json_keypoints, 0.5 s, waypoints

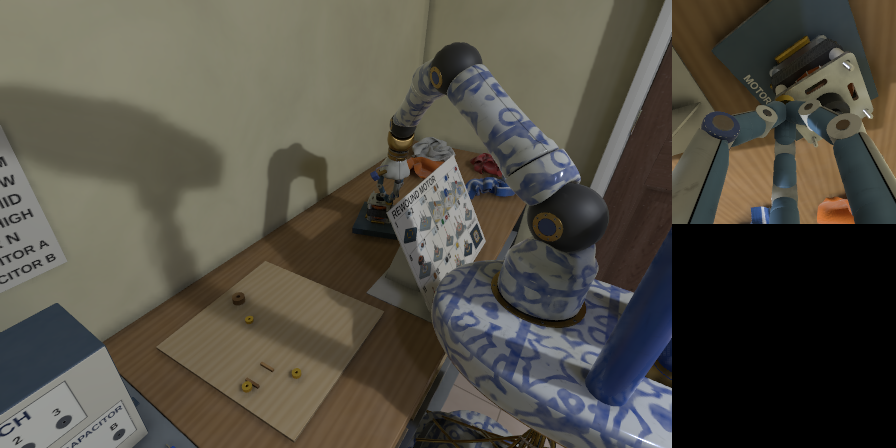R 536 -324 120, 12 -7 -99, 71 -69 14, 0, tips 0 -5 146, 5 5 147, -6 5 147. Base. Camera 65 635 681, 49 -69 -53, -82 -58 0
{"arm": {"points": [521.6, -316.0, 238.7, 529.2, -317.4, 118.5, 543.5, -331.2, 121.3], "thumb": [0.0, -5.5, 146.1], "index": [5.5, 4.9, 147.2], "middle": [-6.3, 4.9, 146.9]}, "base": [0.0, 0.0, 0.000]}

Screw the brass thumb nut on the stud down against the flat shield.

{"arm": {"points": [521.4, -315.1, 231.5, 539.7, -313.5, 112.5, 532.5, -332.6, 112.9], "thumb": [0.0, 0.6, 144.1], "index": [-3.3, -1.7, 142.3], "middle": [1.6, -0.6, 142.9]}, "base": [-0.1, -0.4, 0.000]}
